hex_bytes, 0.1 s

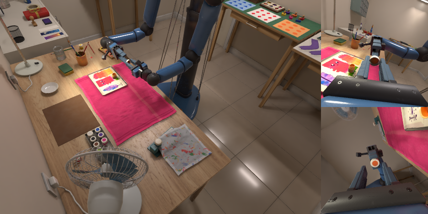R -190 756 1036, 67 0 -74, 17 97 15, 45. L -154 758 993, -68 6 73, 72 -16 68, 29. Base. Camera 1656, 4 76 64, 100 -5 0

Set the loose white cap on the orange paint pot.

80280180F7FC7F87ED80A8048098047F28347D4BA6800800800
